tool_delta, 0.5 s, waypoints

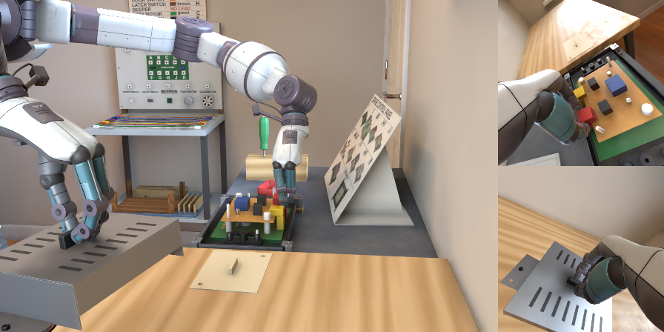R -223 245 670, 6 100 -2, 87 -7 -49, 4, tips 21 48 153, 33 71 154, 9 73 154. L 77 409 1282, 1 100 9, 11 -9 99, 10, tips 22 -38 153, 23 -82 155, 9 -56 79. Base. Camera 448, -1 25 97, 100 2 0

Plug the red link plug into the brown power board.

R500500499501500498496t504529488i497484493m499488494 L500496505504500500490t501486496i502515496m500500500 B500500500
